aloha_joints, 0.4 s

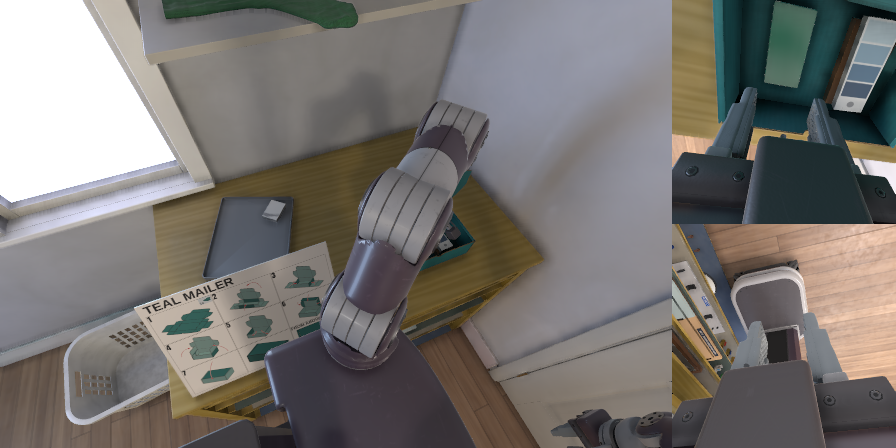R joints -10 49 8 113 2 14 9, 395 -126 124, -7 0 -100, -1 -100 0, 38. L joints 37 31 47 80 0 21 54, 368 419 120, 1 1 -100, 100 0 1, 52. Torso joints 833. Base. Head 68 56. Camera -30 68 887, 21 52 -83, 93 -38 0
[0.641, 0.538, 0.822, 1.390, -0.005, 0.375, 0.938, 0.55, -0.176, 0.853, 0.144, 1.967, 0.042, 0.246, 0.150, 0.40, 0.833, 0.000, 0.000, 0.000, 1.186, 0.978]

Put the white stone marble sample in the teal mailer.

[0.852, 0.355, 0.957, 1.637, -0.006, 0.190, 0.729, 0.67, -0.176, 0.854, 0.143, 1.966, 0.039, 0.246, 0.153, 0.40, 0.833, 0.000, 0.000, 0.000, 1.185, 0.978]
